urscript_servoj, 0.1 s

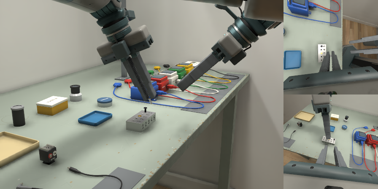R joints 98 13 -107 124 41 -61 85, 546 137 843, 50 50 -71, 70 -71 0, 28. L joints 99 49 -107 97 118 -67 -3, 597 215 812, -12 -41 -91, -66 -65 38, 9. Torso joints 559. Camera -101 579 1041, 86 -42 -28, -44 -90 0
servoj([1.7136, 0.2286, -1.8611, 2.1640, 0.7111, -1.0643, 1.4801]) # right
rq_move(200) # right
servoj([1.7257, 0.8475, -1.8714, 1.6950, 2.0547, -1.1689, -0.0444]) # left
rq_move(237) # left
set_torso([0.559])

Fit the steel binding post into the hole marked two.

servoj([1.7181, 0.2295, -1.8604, 2.1634, 0.7190, -1.0629, 1.4770]) # right
servoj([1.7869, 0.8493, -1.9301, 1.7942, 1.8572, -1.1193, 0.0869]) # left
rq_move(255) # left
